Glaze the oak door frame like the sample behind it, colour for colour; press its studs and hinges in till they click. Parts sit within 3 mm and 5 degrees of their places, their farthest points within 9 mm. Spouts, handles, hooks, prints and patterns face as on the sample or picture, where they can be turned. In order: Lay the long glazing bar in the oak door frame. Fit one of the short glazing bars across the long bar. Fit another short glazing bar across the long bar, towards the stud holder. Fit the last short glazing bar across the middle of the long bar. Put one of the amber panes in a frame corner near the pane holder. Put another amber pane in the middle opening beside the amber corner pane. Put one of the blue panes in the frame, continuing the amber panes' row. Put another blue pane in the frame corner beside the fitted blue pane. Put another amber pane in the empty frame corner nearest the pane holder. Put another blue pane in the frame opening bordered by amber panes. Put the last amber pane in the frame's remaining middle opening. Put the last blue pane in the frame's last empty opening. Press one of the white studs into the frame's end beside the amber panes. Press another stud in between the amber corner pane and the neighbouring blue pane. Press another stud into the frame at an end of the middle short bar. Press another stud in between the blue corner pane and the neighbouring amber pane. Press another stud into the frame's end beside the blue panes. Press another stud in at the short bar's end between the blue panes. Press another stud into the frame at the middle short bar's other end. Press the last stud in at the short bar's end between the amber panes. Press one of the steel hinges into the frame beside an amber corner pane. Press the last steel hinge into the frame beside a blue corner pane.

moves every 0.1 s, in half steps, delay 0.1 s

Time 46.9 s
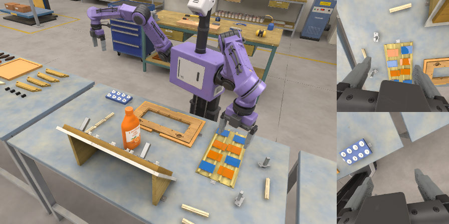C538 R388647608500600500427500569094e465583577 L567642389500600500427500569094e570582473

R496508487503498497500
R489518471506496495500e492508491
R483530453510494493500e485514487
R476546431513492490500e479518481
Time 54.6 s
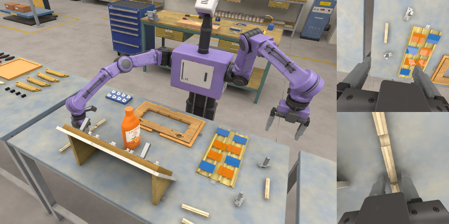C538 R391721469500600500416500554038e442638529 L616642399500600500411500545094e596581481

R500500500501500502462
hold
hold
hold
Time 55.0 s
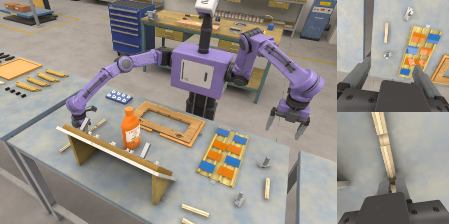C538 R391721469500600500416500554016e442638529 L616642399500600500411500545094e596581481

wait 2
R500476500
R503452505500498500500
R514428531500484500500
R528426564500470500500
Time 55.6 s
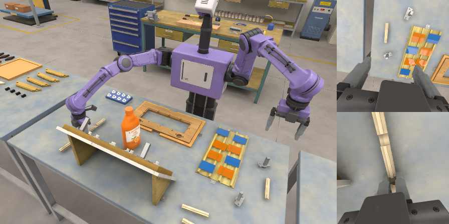C538 R391718469500600500416499554016e442636530 L616642399500600500411500545094e596581481

R547444597499458498500e468382617
R558468619499454498500e471402633
R563488629501452497500e477428640
R566498630502452499500e486448640
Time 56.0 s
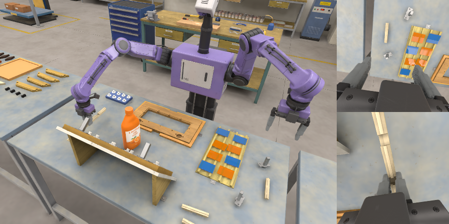C538 R397708482499600500407499536016e437616547 L616642399500600500411500545094e596581481

R572502625502452499500
R582502618502452499500
R602500594501452497500
R620500569504454498500e515476578
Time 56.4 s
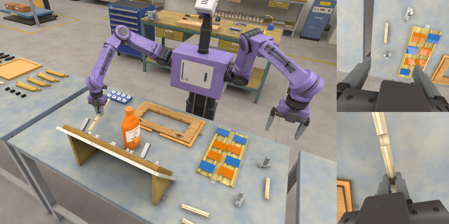C538 R408707503499600499400499509016e436608570 L616642399500600500411500545094e596582481

R634500535502454499500
R640502510502454499500
R642500493502452499500e513476487
R643500486502452499500e511480470
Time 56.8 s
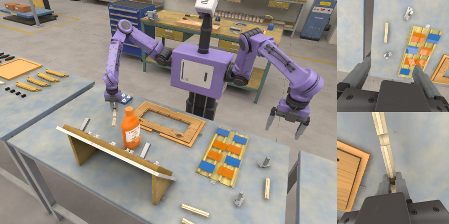C538 R429708512499600499402499481016e439604580 L616642400500600500411500545094e596582481

R644500483502452499500e511480459
R642500484499454498500e513480446
R642500484499454498500e517480436
R644500483499454498500e522480424
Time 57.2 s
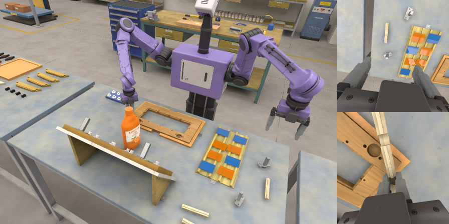C538 R454708509499600500411499455016e441600573 L616642399500600500411500545094e596582481

R644502483502452499500e530480413
R646502482501452497500e537482405
R645502480501452497500e545484399
R643504481499454498500e552490395
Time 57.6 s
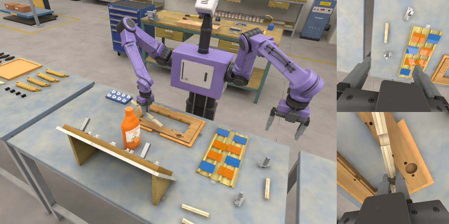C538 R478708506499600500427499432016e446596559 L616642399500600500411500545094e596582481

R633516484499454498500
R617530488499456498500
R579542491501468497500
R542546494
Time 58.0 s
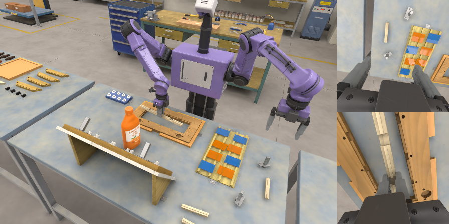C538 R500710504499600500447499415016e456595541 L616642399500600500411500545094e596581481

R514534497
R502518499499498498500
hold
hold
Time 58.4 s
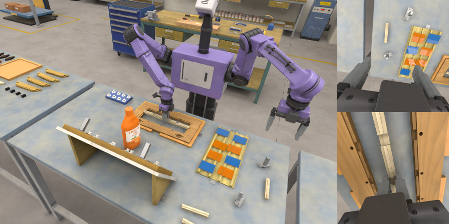C538 R505716503500600501454500411016e460598533 L616642399500600500411500545094e596581481

R500500500
hold
R497502499492500506500
R493502499480500514500e544472493
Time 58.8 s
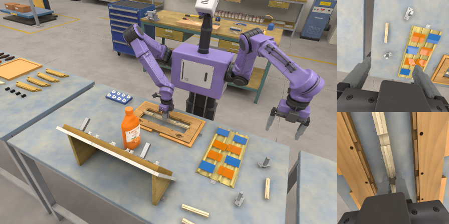C538 R505716503500600500454500411016e459598533 L616642399500600500411500545094e596581481

R493504499477500516500
R496506502483500511500
R500506500
R504506498
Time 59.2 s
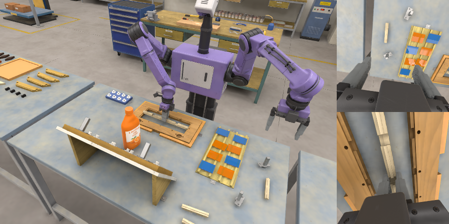C538 R504717503492599490455487412016e466594532 L616642399500600500411500545094e596582481

R504506498
R502508499499500498500
R502508504498500496500
R504510507
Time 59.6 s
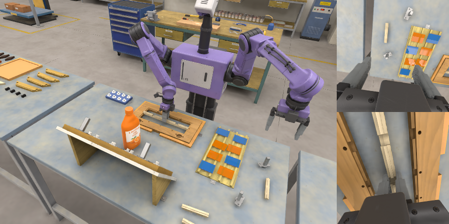C538 R505718503492599489455486412016e468594530 L616642399500600500411500545094e596582481

R504510507504500496500
R504512507514500493500
R502512504521500489500
R501516502526500485500
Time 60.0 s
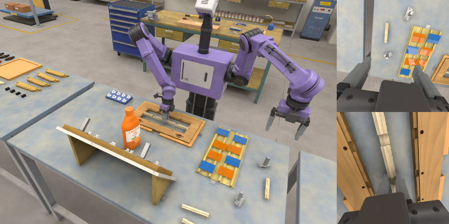C538 R505719503494599490455489412016e466595530 L616642399500600500411500545094e596582481

R500514500521500487500
R500510500508500494500
R499506498498500501500
hold
